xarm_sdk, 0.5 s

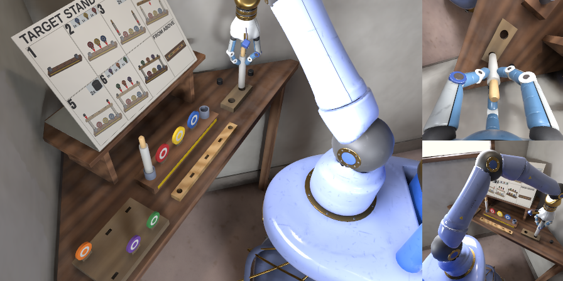R 316 -444 940, 0 0 -100, 91 -42 0, 15, tips 0 -14 145, 14 9 146, -13 7 146. Base. Camera 286 490 1620, 9 -65 -75, -99 -13 -1
arm.set_servo_cartesian([315.5, -444.3, 939.7, -179.9, -0.1, 65.0])
arm.set_gripper_position(88)
arm.move_thumb(0.0, -14.3, 145.4)
arm.move_index(14.1, 9.2, 145.7)
arm.move_middle(-13.0, 7.4, 145.6)
base.move(0.0, 0.0, 0.0)

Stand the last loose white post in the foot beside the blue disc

arm.set_servo_cartesian([365.2, -374.9, 1002.0, -179.8, -0.2, 65.0])
arm.set_gripper_position(137)
arm.move_thumb(0.0, 13.4, 127.7)
arm.move_index(-19.0, -11.4, 117.1)
arm.move_middle(19.6, -11.6, 117.1)
base.move(0.3, -0.1, 0.0)
